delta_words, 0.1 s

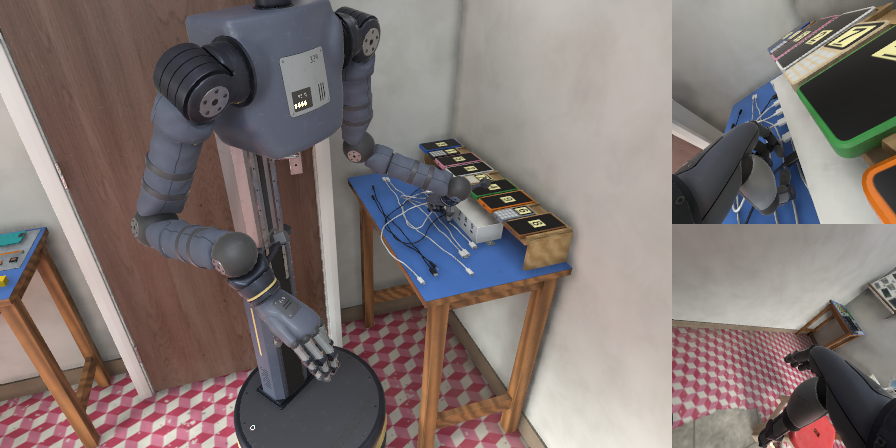R -88 621 548, 0 100 0, 88 0 -48, 96, tips 15 -12 123, 21 106 124, 4 106 125, -13 107 122, -28 104 102. L 315 813 1274, 7 99 15, 30 12 -95, 9, tips 16 -30 106, 18 -63 108, 7 -45 63, -10 -43 56, -22 -41 51. Base. Camera 830, -3 54 84, 100 5 0

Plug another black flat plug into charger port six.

R right 0t500500500i500500500m500500500r500500500l500500500 L left 2 near 1 tipnear 2 cw 3 tipright 5 open 1t501500500i500499500m500502507r500502504l500501503 B500500500
